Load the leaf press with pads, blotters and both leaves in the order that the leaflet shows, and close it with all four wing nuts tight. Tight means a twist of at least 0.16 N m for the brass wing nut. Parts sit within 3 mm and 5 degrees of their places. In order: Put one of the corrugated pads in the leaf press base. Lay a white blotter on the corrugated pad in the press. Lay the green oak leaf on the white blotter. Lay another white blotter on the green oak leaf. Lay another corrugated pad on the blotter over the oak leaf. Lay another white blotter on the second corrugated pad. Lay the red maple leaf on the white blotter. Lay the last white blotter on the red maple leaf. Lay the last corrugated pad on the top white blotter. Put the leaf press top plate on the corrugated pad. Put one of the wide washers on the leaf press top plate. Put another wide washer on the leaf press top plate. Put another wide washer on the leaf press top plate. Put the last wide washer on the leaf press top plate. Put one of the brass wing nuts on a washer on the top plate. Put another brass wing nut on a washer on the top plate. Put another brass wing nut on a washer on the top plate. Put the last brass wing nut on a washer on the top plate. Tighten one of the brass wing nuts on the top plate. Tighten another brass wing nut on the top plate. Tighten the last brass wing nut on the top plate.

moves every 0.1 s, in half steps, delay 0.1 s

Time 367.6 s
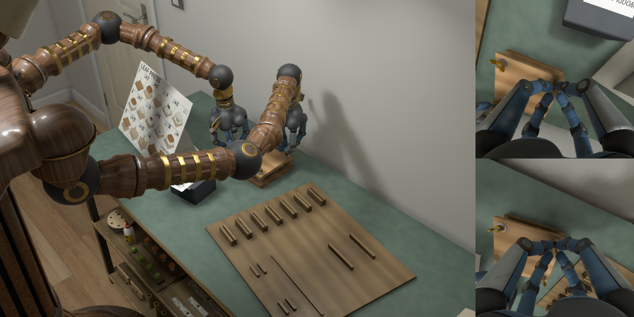C537 R530775628497600503530503405014t500483678i518500679m499517678r482500679e491713529 L482775629508600503410508457015t500517679i517500678m500482678r482500679e383671661

R498498499503408499500e499484508 L498498499492406497500
R499498497503404497500 L498498499492406497500
R497498497503404497500 L498498499492404497500e508500494
R499498497503404499500 L498498499492404497500
R498498499501404498500 L499512497494430498500e511508493
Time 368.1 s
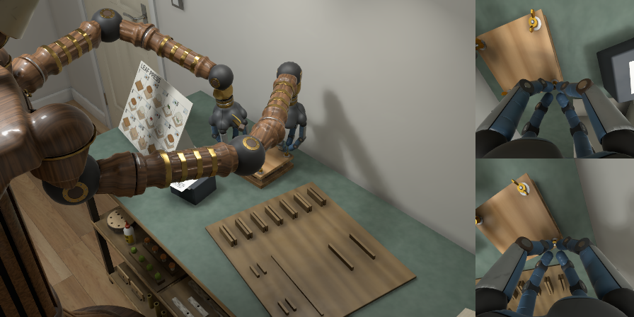C537 R530775628498600503591503459016t500482678i518500679m500517679r482500679e493710528 L482775629508600502478504403015t500517679i517500678m500482678r482500679e383669660

R496498501501404496500 L500536500496468499500e513524494
R498498499503404497500 L502538501500512500500
R499498497503406499500e498486506 L500520500504558501500
R496498499503408499500 L498502499508586501500t500501500
R496496499503408497500 L496498499508594501500e503510499
